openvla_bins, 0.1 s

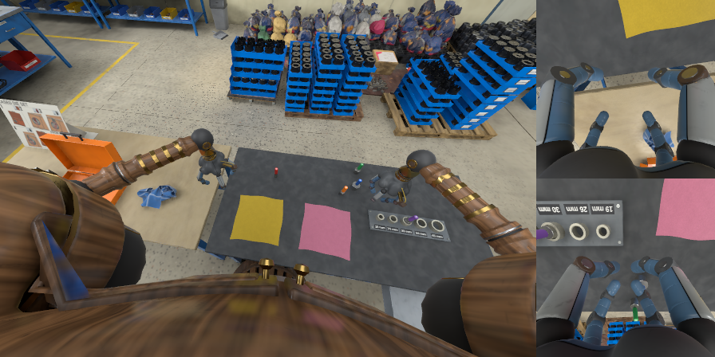R 545 82 881, 0 51 86, -58 -70 42, 36, tips 0 -27 179, 27 -1 178, 0 28 179, -28 -1 179. L -251 -7 926, 0 50 86, 45 77 -45, 110, tips 0 65 179, 65 0 179, 0 -65 179, -65 0 179. Base. Camera 1744, 0 -51 -86

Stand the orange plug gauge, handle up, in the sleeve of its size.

111 120 133 128 128 128 47 128 128 128 128 128 128 128 128 128 128 128 128 128 128 128 128 128 128 144 128 128 128 128 128 128 128 128 128 128 128 128 128 128 128
